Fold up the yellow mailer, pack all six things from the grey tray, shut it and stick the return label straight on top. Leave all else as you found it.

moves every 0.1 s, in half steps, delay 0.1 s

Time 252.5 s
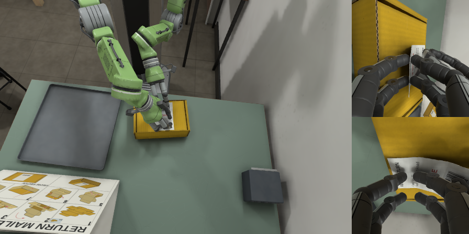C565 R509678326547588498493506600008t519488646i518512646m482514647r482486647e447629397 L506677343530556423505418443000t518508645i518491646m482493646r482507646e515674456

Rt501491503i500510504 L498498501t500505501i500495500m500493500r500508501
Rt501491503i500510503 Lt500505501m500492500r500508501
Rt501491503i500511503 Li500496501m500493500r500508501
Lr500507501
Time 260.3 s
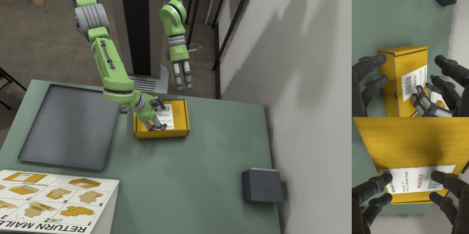C565 R503678330546588508490497599055t518466646i518538647m482538647r482463647e444629396 L526666361522566428498427432069t518543647i518458646m482457647r482543647e515668468

R494506502t501491502
R491492501502502503500t501490502
R485478503503502508500t502491501
R470468509500500510500t501497500
R452464518497500514500t500504499
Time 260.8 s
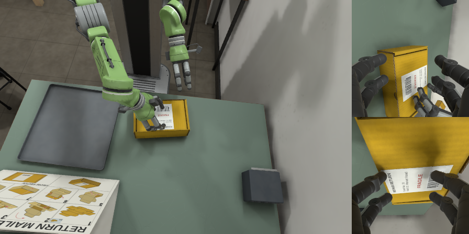C565 R501675330543590508491495600065t519457648i518538647m482538647r482463647e444627397 L526666360522566428498427432069t518543647i518458646m482457647r482543647e515668468

R433468526497500517500t499505499
R421468530496500519500
R417472530495500521500
R420472528496500519500t500501500
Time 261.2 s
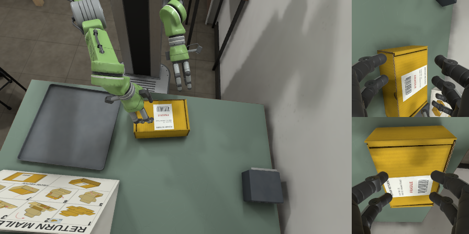C565 R486668335532595504492499600060t518461647i518538647m482538647r482463647e438627403 L526666361522566428498427432069t518543647i518458646m482457647r482543647e515668469

R431476523498500518500
R447482519498500516500
R470490513
hold
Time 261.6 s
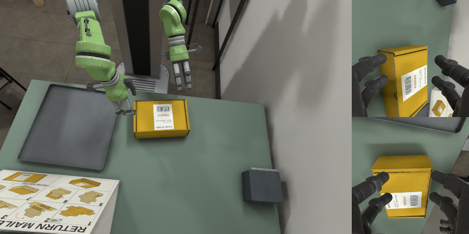C565 R474664338522597501493501600060t518462647i518538647m482538647r482463647e436626407 L526666360522566428498427432069t518543647i518458646m482457647r482543647e515668469

hold
hold
R498498501
hold
